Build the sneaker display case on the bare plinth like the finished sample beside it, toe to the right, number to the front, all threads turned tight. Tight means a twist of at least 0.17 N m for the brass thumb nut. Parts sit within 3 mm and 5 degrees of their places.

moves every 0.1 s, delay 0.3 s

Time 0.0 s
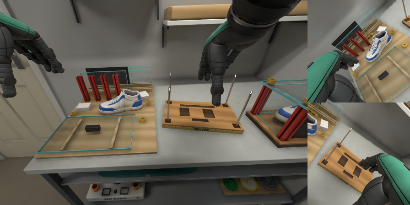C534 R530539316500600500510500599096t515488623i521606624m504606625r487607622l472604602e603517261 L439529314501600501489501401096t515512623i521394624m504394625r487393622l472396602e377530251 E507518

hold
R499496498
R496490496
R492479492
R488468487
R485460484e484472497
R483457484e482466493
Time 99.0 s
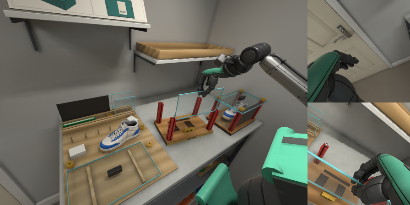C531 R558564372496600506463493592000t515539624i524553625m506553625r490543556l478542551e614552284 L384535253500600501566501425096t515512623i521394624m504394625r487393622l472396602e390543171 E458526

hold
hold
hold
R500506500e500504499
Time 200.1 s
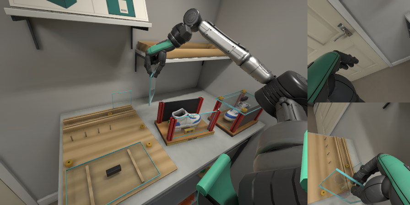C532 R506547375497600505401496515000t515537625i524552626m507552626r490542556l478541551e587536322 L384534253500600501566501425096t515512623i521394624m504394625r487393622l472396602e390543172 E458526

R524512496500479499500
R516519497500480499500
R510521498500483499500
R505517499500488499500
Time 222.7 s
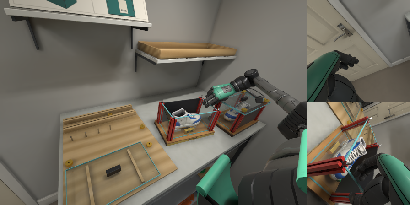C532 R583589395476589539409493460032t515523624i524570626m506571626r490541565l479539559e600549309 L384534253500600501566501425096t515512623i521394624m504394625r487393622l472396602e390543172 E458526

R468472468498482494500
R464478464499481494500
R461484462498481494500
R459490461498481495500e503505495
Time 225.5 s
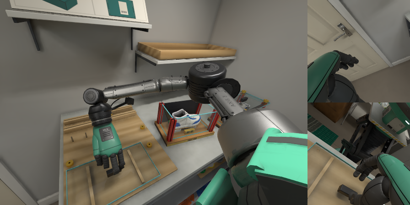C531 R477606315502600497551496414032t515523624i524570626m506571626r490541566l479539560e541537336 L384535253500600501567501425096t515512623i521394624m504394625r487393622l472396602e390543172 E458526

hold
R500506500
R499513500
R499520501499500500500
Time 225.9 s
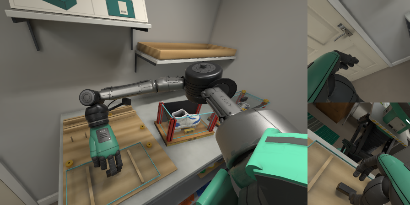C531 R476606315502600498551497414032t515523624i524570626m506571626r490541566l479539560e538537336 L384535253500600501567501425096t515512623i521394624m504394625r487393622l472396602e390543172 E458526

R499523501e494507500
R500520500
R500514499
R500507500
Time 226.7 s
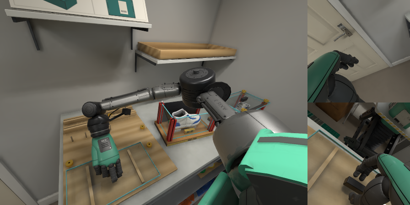C531 R476617315502600497551496414032t515523624i524570626m506571626r490541566l479539560e536541336 L384535253500600501566501425096t515512623i521394624m504394625r487393622l472396602e390543172 E458526

hold
Rt500505500i500494500m500494500
Rt500505500i499494500m500494500
Rt500504500i500494500m500494500
Rt500504500i500494500m500494500
Rt500505500i500494500m500494500
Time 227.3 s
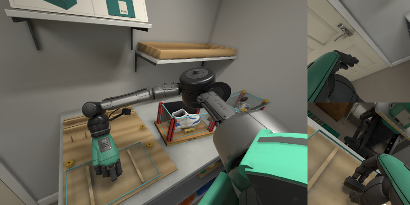C531 R476617315502600497551496414022t515528624i524565626m506565626r490541566l479539560e536541336 L384535253500600501566501425096t515512623i521394624m504394625r487393622l472396602e390543172 E458526

Rt500501499i499498499m500498499
Rt501510497i499495498m500495497r500500498l500500499
Rt502519493i498492496m500492495r500500497l500500497
Rt503524491i498489496m499490495l501500497
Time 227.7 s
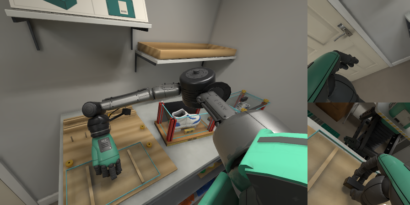C531 R476617315502600497551496414014t515531625i524559626m506559626r490541566l479539560e536541336 L384535253500600501566501425096t515512623i521394624m504394625r487393622l472396602e390543172 E458526

Rt502523492r500500497
R501496499i498489496m499490495r500500497l501501497
R501490500500502500500
R501483501500507500500m500489495r500500497
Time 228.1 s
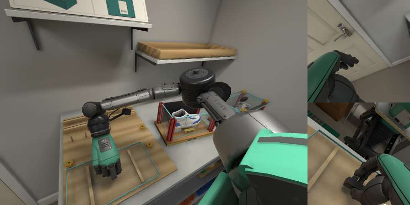C531 R476617315502600497551496414011t515533624i524558625m507558625r490541564l479539557e536541336 L384535253500600501567501425096t515512623i521394624m504394625r487393622l472396602e390543172 E458526

R502478501500513500500r500500497l500500498
R503474501500518500500
R504473502500520500500r500501497l500500498
R505473504500520500500e525490499
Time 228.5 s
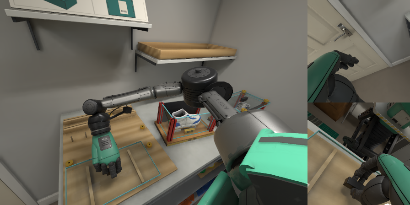C531 R476614315502600497548496412011t515533624i524558625m506559625r490540561l479540554e538540336 L384535253500600501566501425096t515512623i521394624m504394625r487393622l472396602e390543172 E458526

R507475505500520500500e526490498
R510475506500520500500r499501499l500501499e528493497
R511474507500521500500e532493495
R513474509500521500500
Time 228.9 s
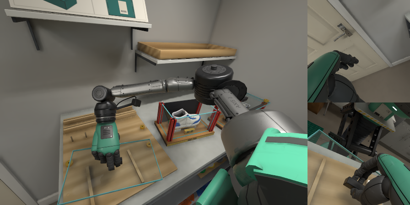C531 R477604316501600497524497403011t515533624i524558625m507559625r491541557l479540552e547537336 L384534253500600501566501425096t515512623i521394624m504394625r487393622l472396602e390543172 E458526

R515474510500520500500r500501499l500501499
R517475511500520500500
R518475513500520500500
R520474514500520500500
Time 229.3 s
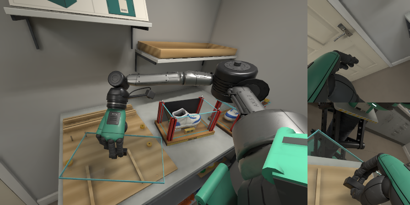C532 R481594319501600497495497400011t515533624i524558625m507559625r490542557l479541551e559534334 L384534253500600501566501425096t515512623i521394624m504394625r487393622l472396602e390543172 E458526

R522474515500520499500
R525473516500520499500
R527473518500520499500
R529472520500520500500
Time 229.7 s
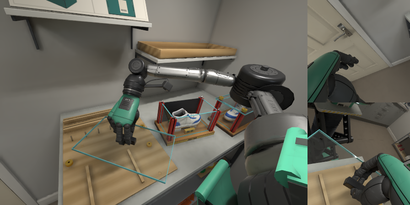C532 R488584324500600497468497405011t515533624i524558625m507559625r490543556l478542551e573535329 L384534253500600501566501425096t515512623i521394624m504394625r487393622l472396602e390543172 E458526

R530471522500520500500
R531469524500521500500
R533468526500520499500
R533470529500520499500
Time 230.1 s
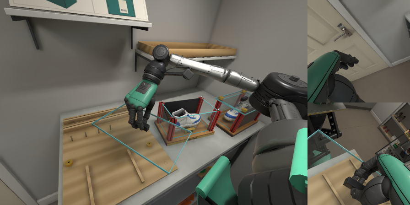C532 R499574331500600497443497418011t515533624i524558625m507559625r490543556l478542551e585538323 L384534253500600501566501425096t515512623i521394624m504394625r487393622l472396602e390543172 E458526

R533474532500520500500
R533479533500520500500
R532485533500520499500
R530490532501520499500
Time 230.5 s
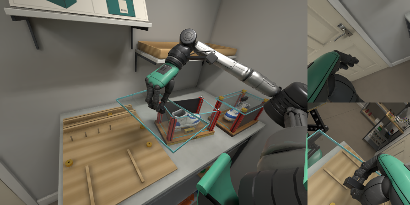C532 R512562342499600497422497437011t515533624i524558625m507559625r490543556l478542551e593541317 L384534253500600501566501425096t515512623i521394624m504394625r487393622l472396602e390543172 E458526

R528495530501520499500
R526498527501520500500
R525500525500520500500e506508493
R523502524500521500500e505510494 Le501499499
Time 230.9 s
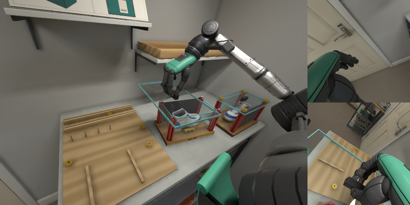C532 R524556355498600498408498461011t515533624i524558625m507559625r490543556l478542551e597543314 L384534253500600501566501425096t515512623i521394624m504394625r487393622l472396602e390543172 E458526

R521503522500521499500
R519503520501520500500
R519507518501520499500
R518507517501520500500
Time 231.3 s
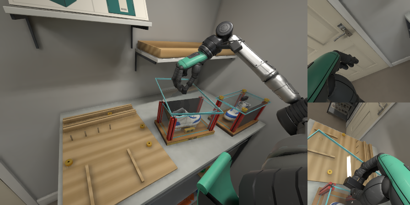C532 R535556366498600498401498489011t515533624i524558625m507559625r490543556l478542551e599546311 L385534253500600501566501425096t515512623i521394624m504394625r487393622l472396602e390542172 E458526

R516508516500520500500
R514509514500520500500
R513509512501520499500
R511509510501520499500
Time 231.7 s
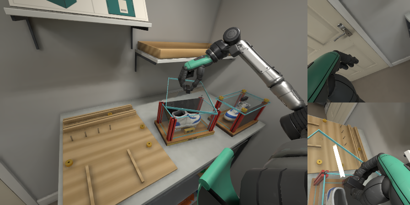C532 R542559374498600499402498517011t515533624i524558625m507559625r490543556l478542551e602549308 L384534253500600501566501425096t515512623i521394624m504394625r487393622l472396602e390542172 E458526

R511510510501521500500
R509511509501521500500e505510490
R508511508500520500500
R506511506500520500500
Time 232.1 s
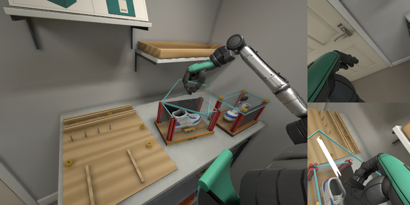C532 R547563379498600500410498544011t515533624i524558625m507559625r490543556l478542551e604552304 L384534253500600501566501425096t515512623i521394624m504394625r487393622l472396602e390542171 E458526

R506512505500520500500
R506513504501520500500
R504513503501520500500
R503513502500520500500
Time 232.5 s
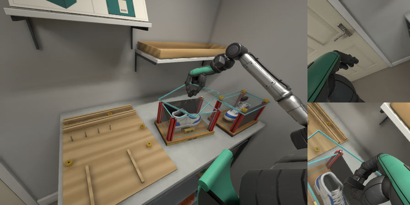C532 R551569383498600501426498567011t515533624i524558625m507559625r490543556l478542551e606555300 L384534253500600501566501425096t515512623i521394624m504394625r487393622l472396602e390542171 E458526

R502513502500520500500e502503495
R501511502500517500500e501503497
R501507501500512500500
R501503500500507500500
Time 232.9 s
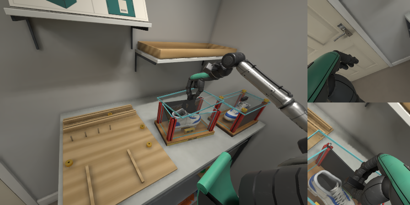C532 R553574385499600502448498585011t515533624i524558625m507559625r490543556l478542551e608556296 L384534253500600501566501425096t515512623i521394624m504394625r487393622l472396602e390542172 E458526

hold
hold
hold
R499499499500500499500
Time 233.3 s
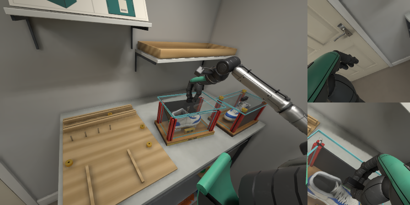C532 R553578385499600502464498593011t515533624i524558625m507559625r490543556l478542551e609557295 L384534253500600501566501425096t515512623i521394624m504394625r487393622l472396602e390542171 E458526

R499501499501501499500
R499502499501501499500
R500504499
R500504499
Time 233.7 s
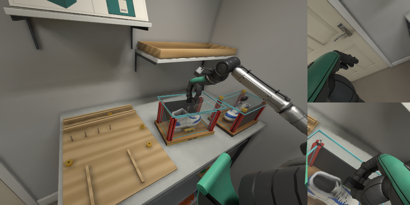C532 R553578385499600502465498594011t515533624i524558625m507559625r490543556l478542551e609557295 L384534253500600501566501425096t515512623i521394624m504394625r487393622l472396602e390542172 E458526

R500505499
R500504500
R500504500
R500504500
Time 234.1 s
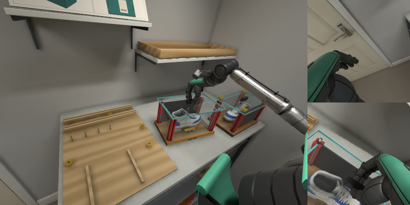C532 R553580385500600503466497594011t515533624i524558625m507559625r490543556l478542551e609557295 L384534253500600501566501425096t515512623i521394624m504394625r487393622l472396602e390542172 E458526

R500504499t503522492i499490497
R500502499
hold
hold
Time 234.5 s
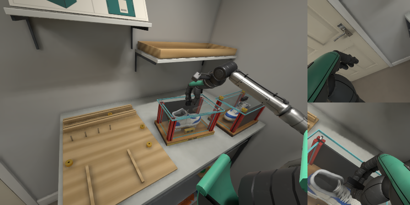C532 R553583385500600503466497594011t515533624i524558625m507559625r490543556l478542551e609557294 L384534253500600501566501425096t515512623i521394624m504394625r487393622l472396602e390542172 E458526

R500500500t502515495i498493498m499493497
Rt500504499i499498499m500498499
Rt500499500i500501500m500501500
Rt500499500i500502500m500501500
Rt500498500i500502500m500502500
R500499499t500498500i500503500m500502500
Rt500493500i500508500m500508500r500499502l500499501
Rt500489500i500512500m500512500r500497503l500498505
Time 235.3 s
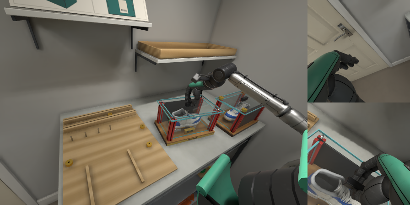C532 R553584385500600503466497594015t515531624i524560626m507560626r490543556l478542551e609557294 L384534253500600501566501425096t515512623i521394624m504394625r487393622l472396602e390542172 E458526

Rt500492500r500498506l500499504
Rr500499504l501498504
Rr500500503l501499504
Ri499500500r500500502l501499504
